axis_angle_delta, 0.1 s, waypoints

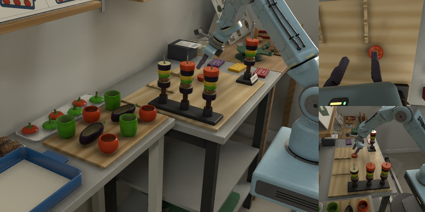R 575 -302 101, 48 5 -88, 15 -99 3, 57. Camera -20 1098 636, 45 -78 -45, -86 -51 2

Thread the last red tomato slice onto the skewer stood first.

position: 1.1 -0.7 -0.5; rotation: 0.04 0.16 0.99 25.2
